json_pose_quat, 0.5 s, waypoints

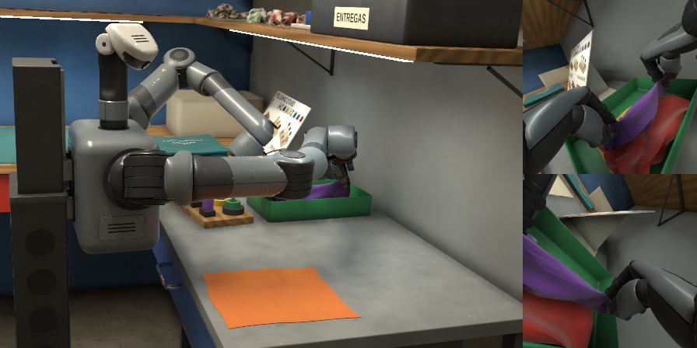R 710 159 82, 39 17 -91, 22 94 27, 0, tips 17 37 124, 24 50 125, 6 47 124, -14 43 56. L 537 182 63, 46 4 -89, -45 -86 -26, 0, tips 18 -36 124, 24 -50 125, 6 -45 123, -14 -43 56. Base. Camera -149 -1466 549, 34 91 -24, 94 -34 5
{"right": {"position": [0.710, 0.159, 0.082], "rotation": [0.186, 0.135, 0.967, 0.112], "gripper": 0.000, "thumb": [0.017, 0.037, 0.124], "index": [0.024, 0.050, 0.125], "middle": [0.006, 0.047, 0.124], "ring": [-0.014, 0.043, 0.056]}, "left": {"position": [0.537, 0.182, 0.063], "rotation": [0.080, -0.938, 0.256, -0.221], "gripper": 0.000, "thumb": [0.018, -0.036, 0.124], "index": [0.024, -0.050, 0.125], "middle": [0.006, -0.045, 0.123], "ring": [-0.014, -0.043, 0.056]}, "base": [0.000, 0.000, 0.000]}

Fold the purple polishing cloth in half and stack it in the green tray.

{"right": {"position": [0.708, 0.135, 0.064], "rotation": [0.185, 0.134, 0.968, 0.107], "thumb": [0.021, 0.071, 0.108], "index": [0.022, 0.032, 0.116], "middle": [0.006, 0.032, 0.114], "ring": [-0.013, 0.042, 0.056]}, "left": {"position": [0.536, 0.163, 0.051], "rotation": [0.087, -0.936, 0.257, -0.225], "gripper": 0.001, "thumb": [0.021, -0.069, 0.107], "index": [0.022, -0.031, 0.116], "middle": [0.006, -0.032, 0.114], "ring": [-0.013, -0.042, 0.057]}}
